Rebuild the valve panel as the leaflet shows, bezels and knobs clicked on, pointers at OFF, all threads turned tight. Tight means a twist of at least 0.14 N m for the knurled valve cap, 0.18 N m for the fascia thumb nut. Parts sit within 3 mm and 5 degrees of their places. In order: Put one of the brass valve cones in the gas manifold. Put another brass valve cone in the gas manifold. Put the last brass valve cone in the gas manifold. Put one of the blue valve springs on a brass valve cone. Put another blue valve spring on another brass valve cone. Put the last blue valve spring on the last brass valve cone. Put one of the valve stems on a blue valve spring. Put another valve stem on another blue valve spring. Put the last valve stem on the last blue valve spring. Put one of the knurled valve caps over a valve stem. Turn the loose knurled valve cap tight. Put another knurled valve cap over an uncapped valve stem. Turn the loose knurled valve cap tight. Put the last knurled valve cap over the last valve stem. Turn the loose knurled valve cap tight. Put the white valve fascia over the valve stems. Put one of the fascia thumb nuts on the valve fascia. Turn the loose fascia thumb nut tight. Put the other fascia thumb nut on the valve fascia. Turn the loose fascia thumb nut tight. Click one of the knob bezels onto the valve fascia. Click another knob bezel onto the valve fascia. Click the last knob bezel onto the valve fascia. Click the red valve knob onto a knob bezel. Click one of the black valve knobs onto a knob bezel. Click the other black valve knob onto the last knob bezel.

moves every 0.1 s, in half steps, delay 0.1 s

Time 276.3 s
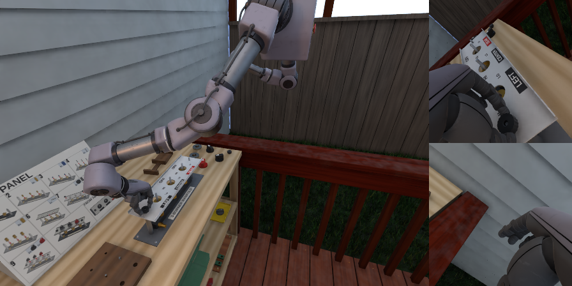C529 R506599591500600500407500537096t515488623i526605624m505606625r484606622l460602603e601577557 L435638389499600501444500417010t516471624i522437626m505455563r488457556l472460551e486557395

hold
L502500501499502497500
hold
hold
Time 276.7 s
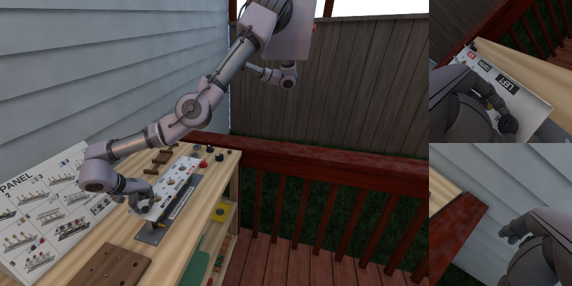C529 R506599591500600500407500537096t515488623i526605624m505606625r484606622l460602603e601577557 L435638389500600501438500422011t515472624i522438626m505455563r488457556l472460551e484556396

L499498502498498499500t500490498i499509497
Lt500496499i500503499
L500500500500498500500t501500500i500499500
L500500500500494500500t501500500
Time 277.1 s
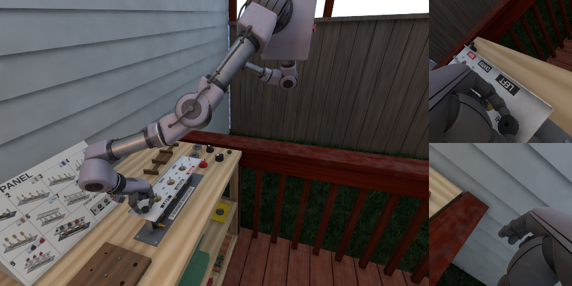C529 R506599591500600500407500537096t515488623i526605624m505606625r484606622l460602603e601577557 L435638389500600500438500421012t515473624i522437626m505455563r488457556l472460551e485556396

L500500500500484500500t500501500i500499500
L498500499500466500500i500499500
L497500497499434502500t500502500i500497500
L499502493499402502500t500504500i500494500m500501503r500501502l500501502
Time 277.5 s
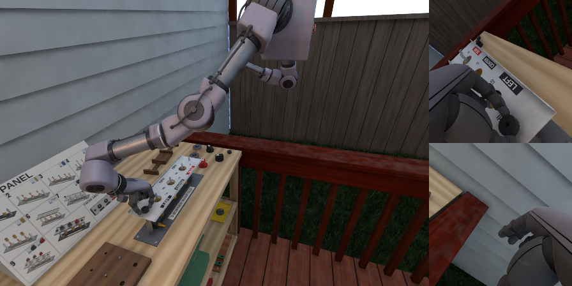C529 R505599591500600500407500537096t515488623i526605624m505606625r484606622l460602603e601577557 L434638390500600500453500412014t515475624i522435626m505455563r488457556l472460551e491558389

L503500493500386500500t500503500m500500506r500501505l500501504
L500498496502382501500t500501500m500500506r500501506l500501504
L499498497502386501500t500499500m500500506r500501506l500501505
L502500496501390503500m500501505r500501505l500501504
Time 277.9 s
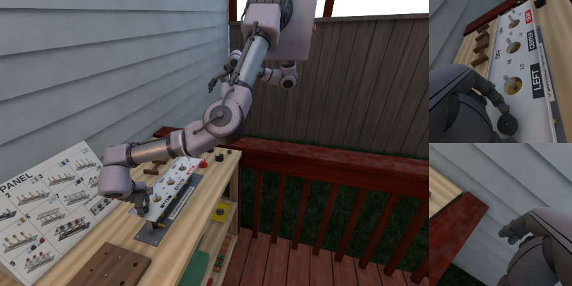C529 R506599591500600500407500537096t515488623i526605624m505606625r484606622l460602603e601577558 L434638388501600498528498404020t515477624i523430626m505456569r488459561l473461555e512555370

L503500499501400503500m500501504l500501503
L503500499501414503500i500501500
L501500498501418503500r500500501
L501500498500420504500
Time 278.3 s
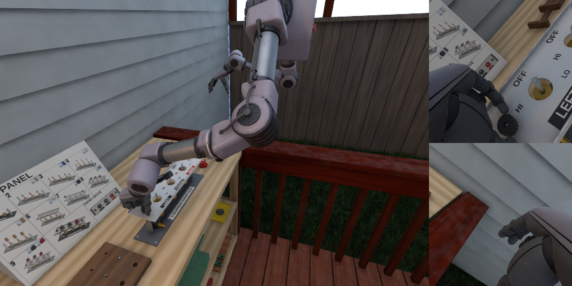C529 R506599591500600500407500537096t515488623i526605624m505606625r484606622l460602603e601577558 L435638388502600499577498437018t515477624i523430626m505457574r489460565l473462559e524553365

L502500501498420504500
L502500501499416502500
L502500501499408502500
L503500499497392501500
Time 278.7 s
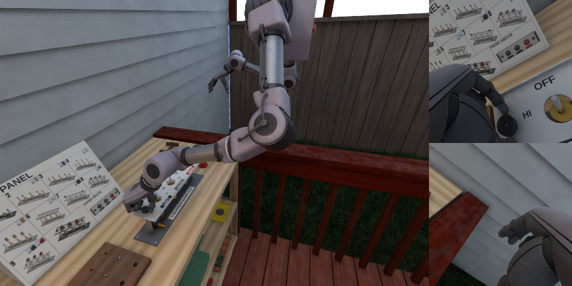C529 R506599591500600500407500537096t515488623i526605624m505606625r484606622l460602603e601577557 L435638387502600501600499496018t515477624i522431626m505457574r489460566l473462559e535563373

L502500501497384501500
L502500501497382503500
L502500501496382500500
L504500502496382498500
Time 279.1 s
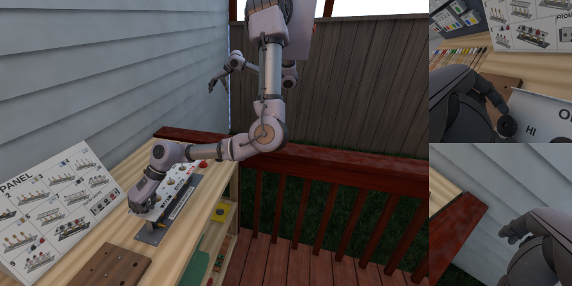C529 R506599591500600500407500537096t515488623i526605624m505606625r484606622l460602603e601577557 L436638387500600501573499569018t515477624i522431626m505457574r489460566l473462559e532575391

L503498503496378498500
L502498505496380498500
L500498504496382498500
L500498504498382499500
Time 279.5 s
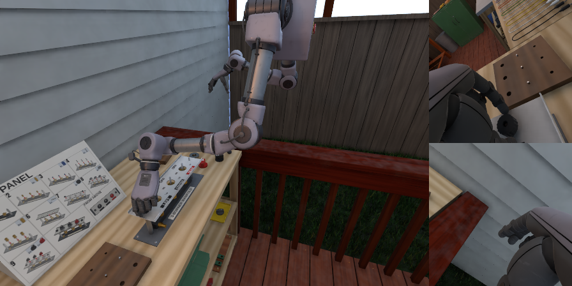C529 R506599591500600500407500537096t515488623i526605624m505606625r484606622l460602603e601577557 L437638388500600501508499600018t515477624i522431626m505457574r489460566l473462559e520578404

L500498504499380497500
L500498504499384497500
L498496504499416497500
L499496502499462497500
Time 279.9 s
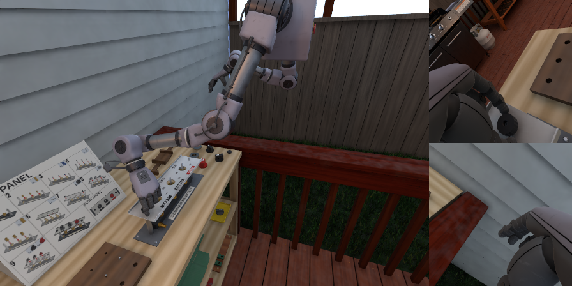C529 R505599591500600500407500537096t515488623i526605624m505606625r484606622l460602603e601577557 L436638389499600500426499567018t515477624i522431626m505457574r489460566l473462559e496571413

hold
hold
hold
hold
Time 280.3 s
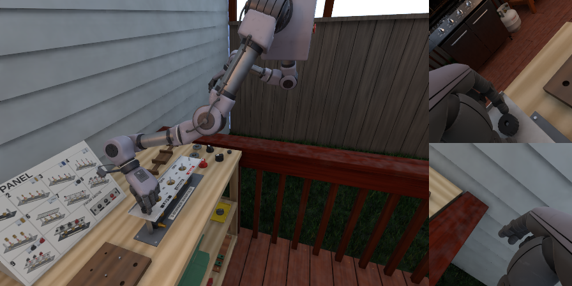C529 R506599591500600500407500537096t515488623i526605624m505606625r484606622l460602603e601577557 L436638389500600500421500561018t515477624i522431626m505457574r489460566l473462559e495570413

L501500498500502500500t500497500i500504500
Lt500495500i499506500
L500500500500502500500i499506500
L500500500500504500500t500496500i499506500
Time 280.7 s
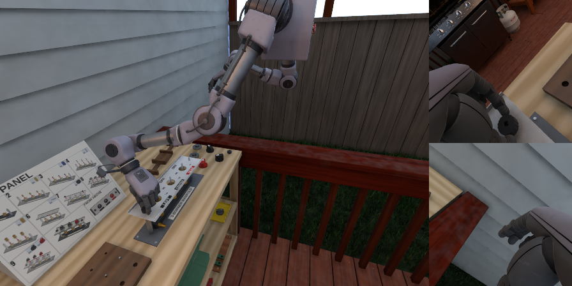C529 R506599591500600500407500537096t515488623i526605624m505606625r484606622l460602603e601577557 L436638389500600500421500562012t515473624i522436626m505457574r489460566l473462559e495570413

L500502500500508500500t500499500i500503499
L500502500500512500500t500495498i499507497m500500499r500500499
L500500500500522500500t501490497i499511496m500500497r500500497l500500497
L500500500500538500500t501489497i499512496
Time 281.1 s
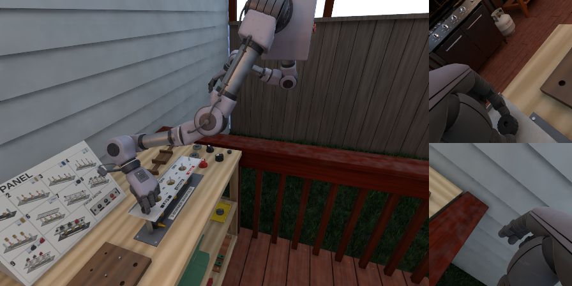C529 R506599591500600500407500537096t515488623i526605624m505606625r484606622l460602603e601577557 L437638389500600500426500567011t515472624i522437626m505457573r489460565l473462559e496571413

L501500498500568500500m500500497r500500497
L500502496500596500500m500500497r500500497l500500498
L500502496500612500500m500500497l500500498
L500500496500618500500m500500497r500500497l500500498
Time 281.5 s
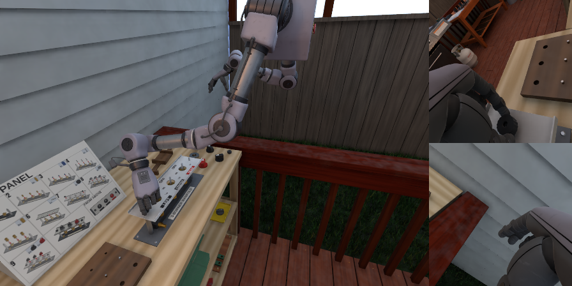C529 R506599591500600500407500537096t515488623i526605624m505606625r484606622l460602603e601577557 L437638388500600500469500595010t514472624i522437625m505457569r489460561l473462555e507575411

L500500496502618501500m500500497l500499498
L498500495502618501500m500500497r500499497l500499498
L497500497502616501500
L497500497502618501500m500499498r500499498l500499498
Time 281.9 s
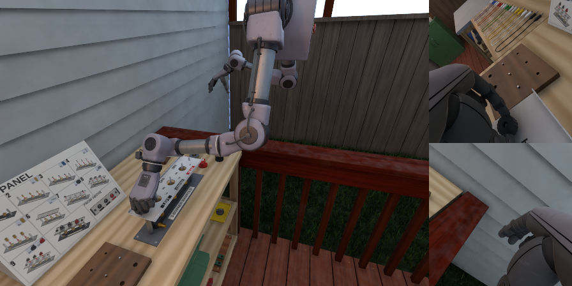C529 R506599591500600500407500537096t515488623i526605624m505606625r484606622l460602603e601577558 L436638387501600500558500582010t514472624i522438625m505457565r488459557l473461553e530576394

L496502498502616501500
L496502498502614501500
L496500498504608502500m500499499r500499499l500499499
L496500498504602500500
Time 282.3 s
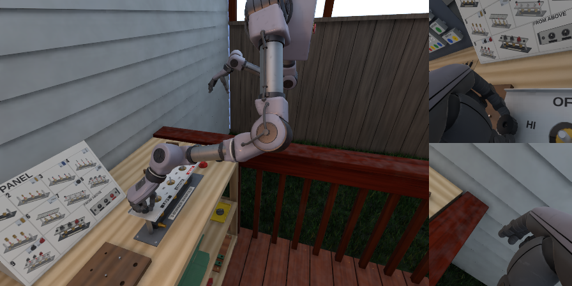C529 R506599591500600500407500537096t515488623i526605624m505606625r484606622l460602603e601577558 L435638387501600499599499515011t514472624i522437625m505456563r488458556l472460551e536565376

L496500500503594499500
L496502498503586499500
L498502499503580499500
L498500499503578499500
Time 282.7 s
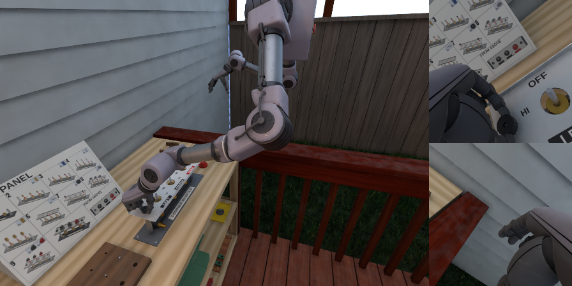C529 R506599591500600500407500537096t515488623i526605624m505606625r484606622l460602603e601577557 L435639388500600499592499460011t514472624i522438625m505455563r488457556l472460550e531558368

L497500501503582499500
L497500501503586499500
L499500502501596498500
L499500502501608498500
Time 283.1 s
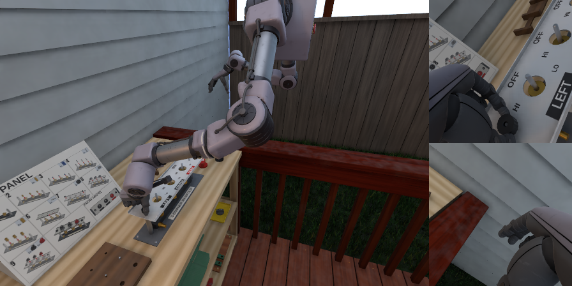C529 R506599591500600500407500537096t515488623i526605624m505606625r484606622l460602603e601577557 L435639388499600499547499412011t515472624i522437625m505455563r488457556l472460550e516554368

L499500502502616496500
L501500503502614496500
L500500504502618496500
L503498503500614496500
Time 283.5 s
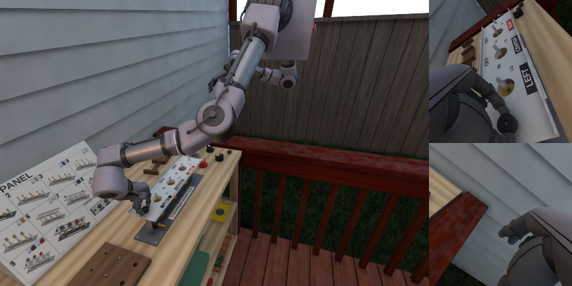C529 R506599591500600500407500537096t515488623i526605624m505606625r484606622l460602603e601577557 L435639389498600500467499406010t515471623i522436626m505455563r488457556l472460550e494558386

L502496505500576496500
hold
L502498501499508497500
hold
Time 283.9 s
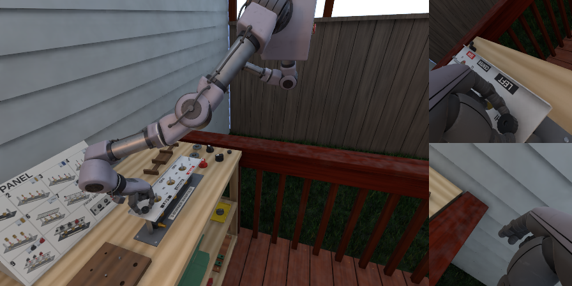C529 R506599591500600500407500537096t515488623i526605624m505606625r484606622l460602603e601577557 L435639389500600500438500422011t515471624i522437625m505455563r488457556l472460550e485556396

hold
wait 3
L499498502
hold
hold
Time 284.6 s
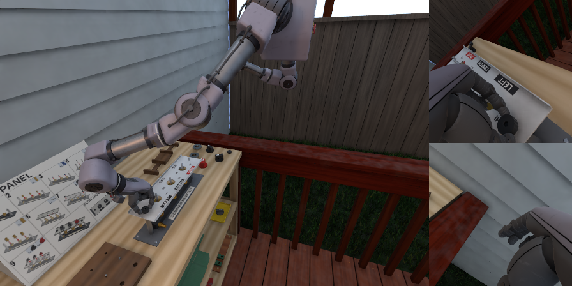C529 R506599591500600500407500537096t515488623i526605624m505606625r484606622l460602603e601577557 L435638389500600500437500422011t515472624i522437625m505455563r488457556l472460550e484556396

L500498500500498500500t502491498i499509497
Lt501497499i500503499
L500500500500498500500t499500500i500499500
L497500501500494500500t500501500
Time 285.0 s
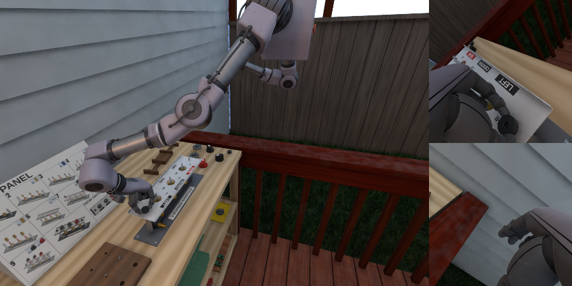C529 R506599591500600500407500537096t515488623i526605624m505606625r484606622l460602603e601577557 L435638389500600500438500421012t515473624i522437625m505455563r488457556l472460550e485557396

L498500499500484500500i500499500
L498500499500466500500t500501500i500499500
L500500496500432500500t500502500i500498500
L498500495500398500500t500503500i500497500
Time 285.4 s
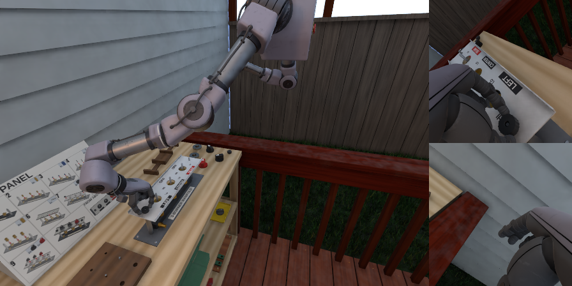C529 R505599591500600500407500537096t515488623i526605624m505606625r484606622l460602603e601577557 L435638389500600500448500415014t514474624i522435626m505455563r488457556l472460550e487557393

L500500494500382500500t500502500
L502500496501376503500i500497500m500501503r500501502l500501502
L501500498501384503500m500501507r500501505l500501504
L502500496501392503500m500502507r500501506l500501505
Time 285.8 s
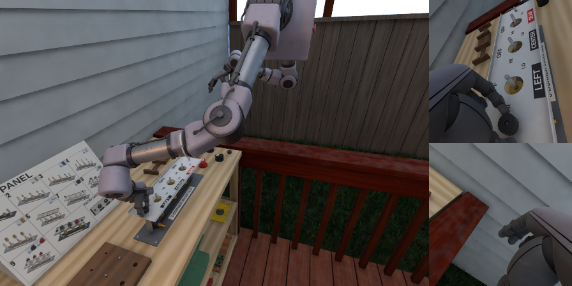C529 R506599591500600500407500537096t515488623i526605624m505606625r484606622l460602603e601577558 L434638388501600498531498405018t514476624i522431626m505456565r488458557l472460552e513554370

L501500498501402503500m500500506r500501506l500501505
L503500499501412503500t501500500m500500504r500501505l500501504
L502500501501420503500m500500503r500501504l500501503
L500498500500422504500m500500502l500501502
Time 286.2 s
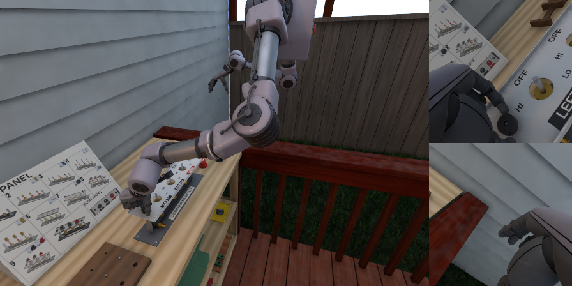C529 R506599591500600500407500537096t515488623i526605624m505606625r484606622l460602603e601577557 L435639387502600499579498439018t515476624i522431626m505457572r489459564l473462557e524553365

L502498501498418504500
L503500499498418504500l500500501
L503502499499410502500
L503502499497396501500
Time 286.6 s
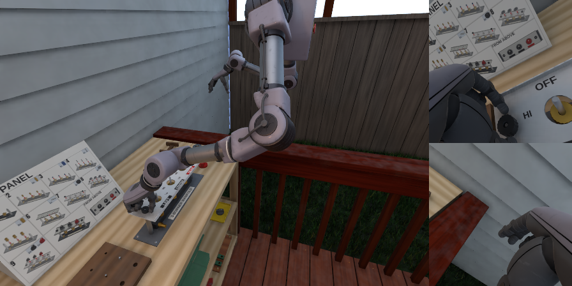C529 R506599591500600500407500537096t515488623i526605624m505606625r484606622l460602603e601577557 L435638387501600500600499497018t515476624i522431626m505457574r489460566l473462559e535563374

L502500501497382501500
L502500501497376501500
L502498501497376501500
L503498503496376500500
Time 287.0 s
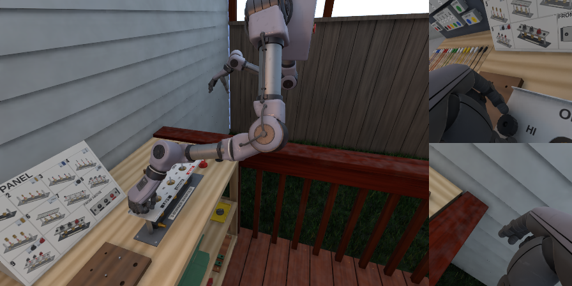C529 R506599591500600500407500537096t515488623i526605624m505606625r484606622l460602603e601577557 L436638387500600502571499570018t515476624i522431626m505457574r489460566l473462560e532575392

L502500505496376498500
L502500505496376498500
L500498504499374497500
L500498504499376497500
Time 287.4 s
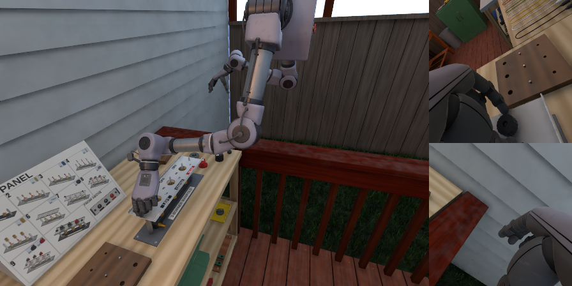C529 R506599591500600500407500537096t515488623i526605624m505606625r484606622l460602603e601577557 L437639388499600501493499600018t515476624i522431626m505457574r489460566l473462560e514577408

L498498506499376497500
L498498504497376497500
L498496504499398497500
L501496503499444497500
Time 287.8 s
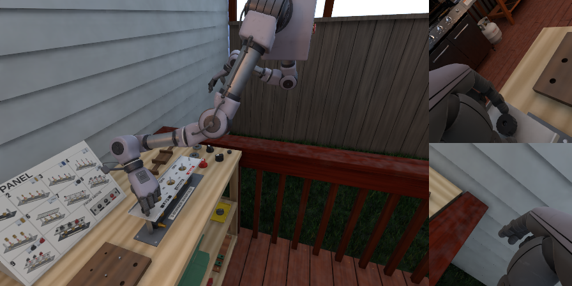C529 R505599591500600500407500537096t515488623i526605624m505606625r484606622l460602603e601577557 L436639389499600500420499560018t515476624i522431626m505457574r489460566l473462560e493569413

hold
hold
hold
Lt500498500i500503500
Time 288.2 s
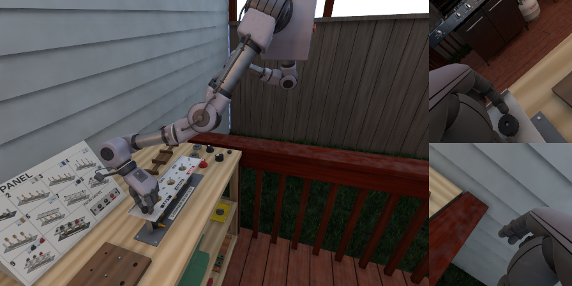C529 R506599591500600500407500537096t515488623i526605624m505606625r484606622l460602603e601577557 L437638389500600500412500547018t515476624i522431626m505457574r489460566l473462560e491568413

Lt500496500i500505500
L500500500500502500500i500505500
L500500500500504500500t500497500i500505500
L500500500500506500500t500496500i500505500
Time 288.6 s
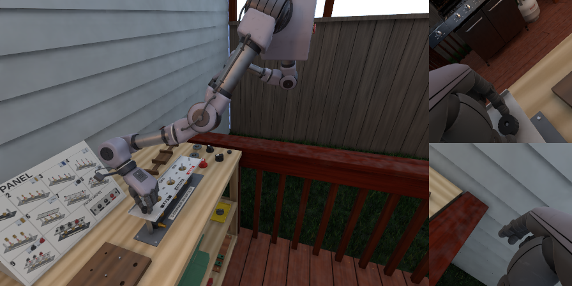C529 R506599591500600500407500537096t515488623i526605624m505606625r484606622l460602603e601577557 L436638389500600500412500548013t515473624i522435626m505457574r489460566l473462560e491568413

L500500500500512500500t500494499i499507498
L500500500500522500500t502479493i498521491m500500498r500500498l500500498
L501500498500538500500t504466486i497534482m500500497r500500497
L499500497502566501500t505463482i497536479m500500497r500500497l500500497
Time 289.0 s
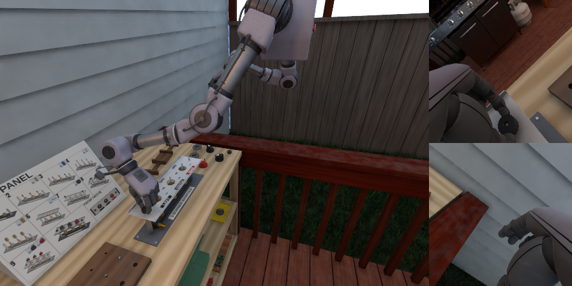C529 R506599591500600500407500537096t515488623i526605624m505606625r484606622l460602603e601577557 L436638389500600500418500558009t515471624i522438625m505456573r489460565l473462558e495570413

L500500496502594501500t506462482i497537479m500500497r500500497
L502500496500610500500m500500497r500500497l500500498
L502500496500612500500t510463483m500500497r500500497l500500498
L502500496500612500500m500500497r500500497l500500498
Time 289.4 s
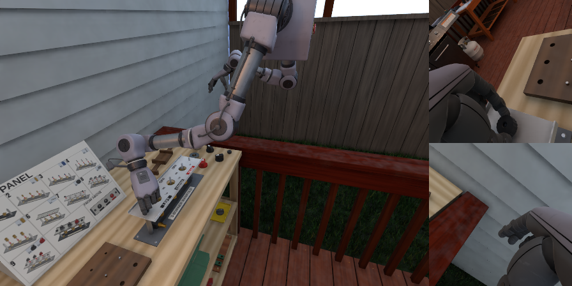C529 R506599591500600500407500537096t515488623i526605624m505606625r484606622l460602603e601577557 L436638388500600500461500592007t510469623i522438625m505456569r489460561l473462556e507575411

L500500496502612501500
L500500496502616501500t511463482m500500497r500499498l500499498
L497500497501612503500
L497500497501612503500
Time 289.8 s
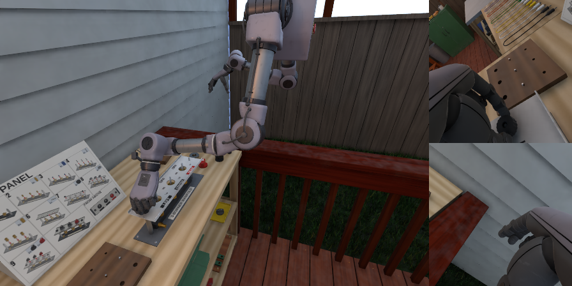C529 R506599591500600500407500537096t515488623i526605624m505606625r484606622l460602603e601577558 L436638388501600500548499588008t512470624i522438625m505456565r488459558l473462553e530576395

L495500496502612501500m500499498r500499499l500499498
L494500498502614501500
L494500500504610502500
L496500500504602502500t510462482r500499499l500499499
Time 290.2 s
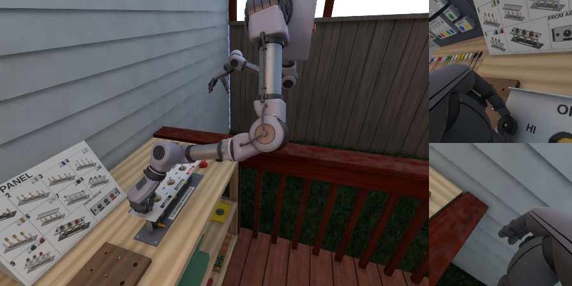C529 R506599591500600500407500537096t515488623i526605624m505606625r484606622l460602603e601577558 L435638387501600499596499529008t512470624i522439625m505455563r488458557l472461551e536566377

L496500500504594502500
L496500500502588501500
L496500500502584501500
L496500500502580501500
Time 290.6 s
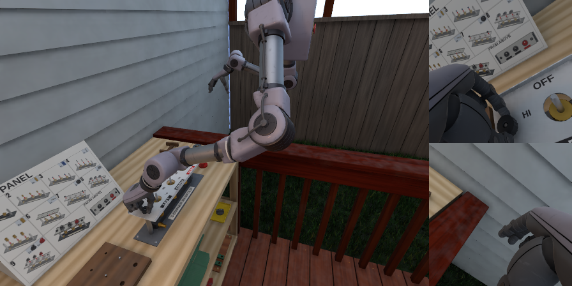C529 R506599591500600500407500537096t515488623i526605624m505606625r484606622l460602603e601577557 L435638388501600500596499471009t513471624i522439625m505455563r488457556l472460550e532558369

L497500501503580499500
L497500503503576499500
L498500504503564499500
L498500504502550501500
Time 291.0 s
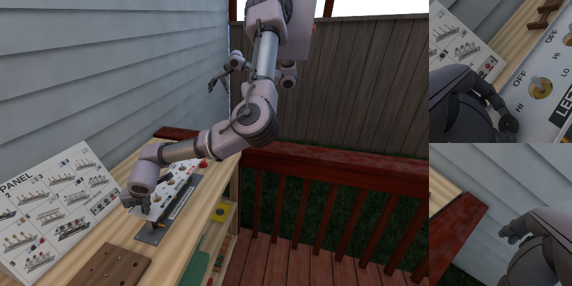C529 R505599591500600500407500537096t515488623i526605624m505606625r484606622l460602603e601577557 L434638388500600500567499426009t517471624i522438625m505455563r488457556l472460550e521553365

L500500504502542501500
L500500504501538498500
L500500504501532498500
L500500504501520498500
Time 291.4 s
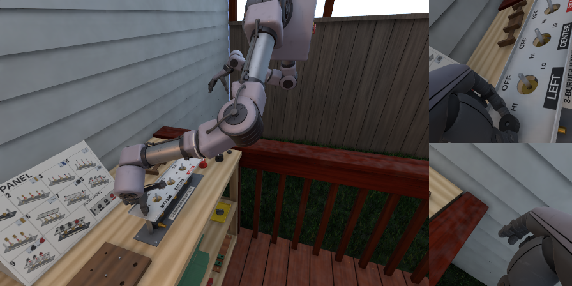C529 R505599591500600500407500537096t515488623i526605624m505606625r484606622l460602603e601577557 L434638388500600500537500407010t519471624i522438625m505455563r488457556l472460550e512554370

L501500503503514499500t501461481
L502500501500498500500
hold
hold
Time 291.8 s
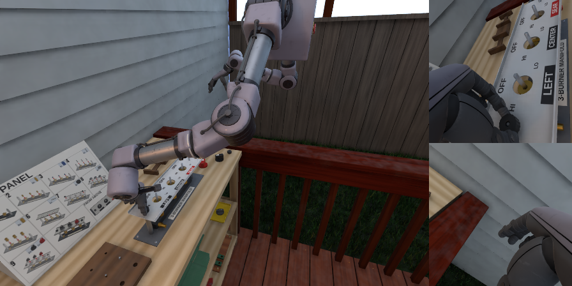C529 R505599591500600500407500537096t515488623i526605624m505606625r484606622l460602603e601577557 L434638388500600500533500406009t518471624i522438625m505455563r488457556l472460550e512554370

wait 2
Lt501471489i498527487
L499498502t500491498i499508498
Lt500501500i500499500
hold
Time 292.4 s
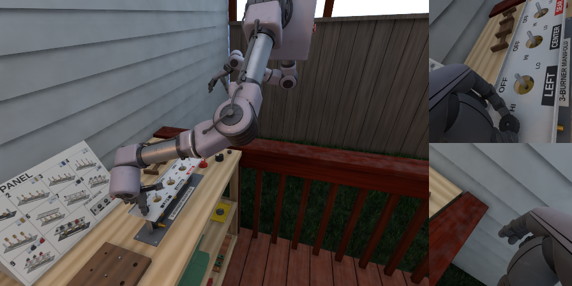C529 R506599591500600500407500537096t515488623i526605624m505606625r484606622l460602603e601577557 L434638388500600500534500406011t518473625i522437626m505455563r488457556l472460550e512554370

hold
Lt500500499i500499500
L500496500t499502500i500497500
L500490500t499506500i501493500m500501504r500501503l500501503
L500468500500502500500t497509500i501491500m500500506r500501505l500501504
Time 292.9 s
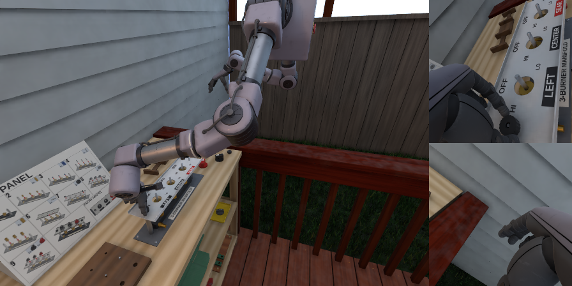C529 R506599591500600500407500537096t515488623i526605624m505606625r484606622l460602603e601577557 L434638388500600500534500406016t518476624i522434626m505455563r488457556l472460551e512554370

L506450507500504500500t497509500i501490500m500500506r500501505l500501504
L528456536500510500500t498505500m500500506r500501505l500501505
L555478571500514500500m500501505r500501505
L572494591500516500500r500501504l500501504
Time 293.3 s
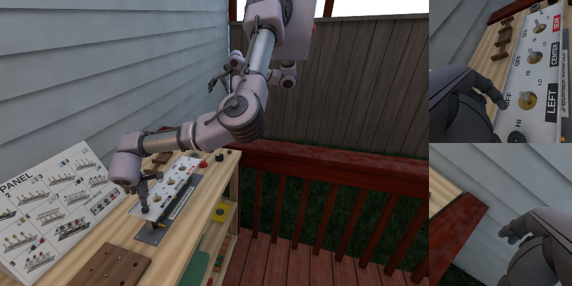C529 R505599591500600500407500537096t515488623i526605624m505606625r484606622l460602603e601577557 L438630393500600500529500404030t515485624i523423626m505456571r489459563l473461557e514548364

L573494594500518500500t500499500m500500502
L570494590503518499500
L572496593503518499500
L573496594501516498500
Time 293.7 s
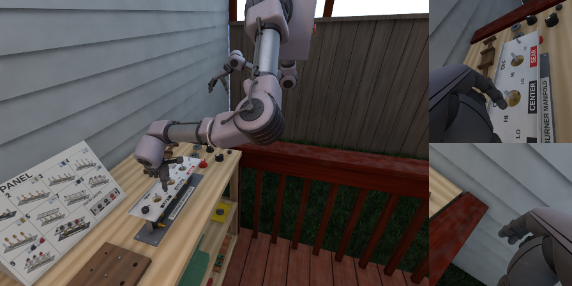C529 R506599591500600500407500537096t515488623i526605624m505606625r484606622l460602603e601577557 L454628414500600500516500401029t515484624i523423626m505456574r489460566l473462560e526551363

L573496594500516500500
L572496593500516500500
L567498589500516500500
L551510569501514498500
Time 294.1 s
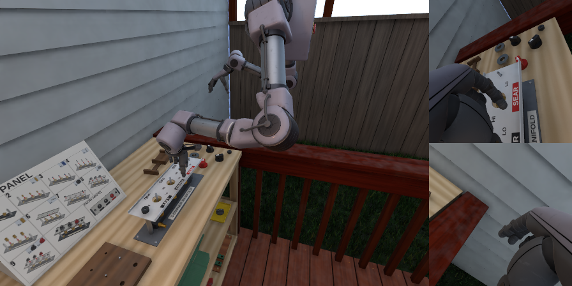C529 R506599591500600500407500537096t515488623i526605624m505606625r484606622l460602603e601577557 L469628433500600500504500400029t515484624i523423626m505456574r489460566l473462560e539564374

L532522544501512498500
L516520520500508500500
L506508507
hold
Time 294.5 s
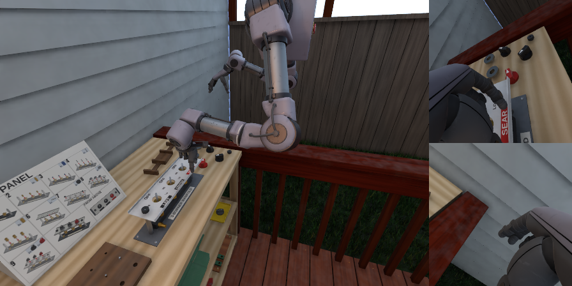C529 R506599591500600500407500537096t515488623i526605624m505606625r484606622l460602603e601577557 L474631439500600500499500400029t515484624i523423626m505456574r489460566l473462560e543570383

hold
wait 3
L499502497
hold
hold
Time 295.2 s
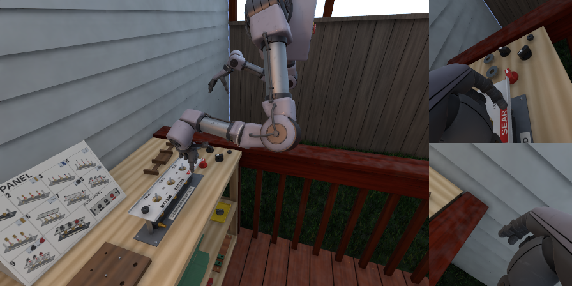C529 R506599591500600500407500537096t515488623i526605624m505606625r484606622l460602603e601577557 L474631439500600500499500400029t515484624i523423626m505456574r489460566l473462560e543570383

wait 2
B500493500
B500481500
B500466500
B501454500
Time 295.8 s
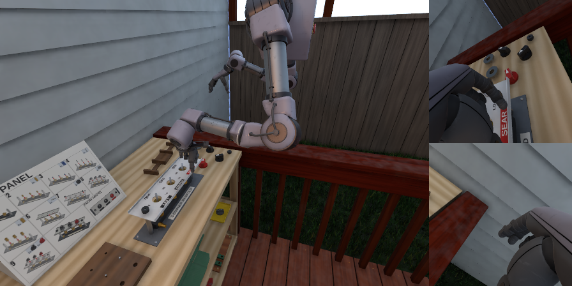C529 R507599595500600500407500537096t515488623i526605624m505606625r484606622l460602603e603577564 L475631442500600500499500400029t515484624i523423626m505456574r489460566l473462560e545570389

B501444500
B501438500
B500435500
B500434500
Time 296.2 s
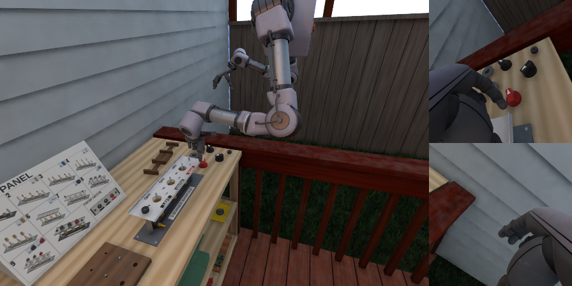C529 R515599617500600500407500537096t515488623i526605624m505606625r484606622l460602603e612577586 L483631465500600500499500400029t515484624i523423626m505456574r489460566l473462560e554570411

B500437500
B501445500
B501455500
B500466500
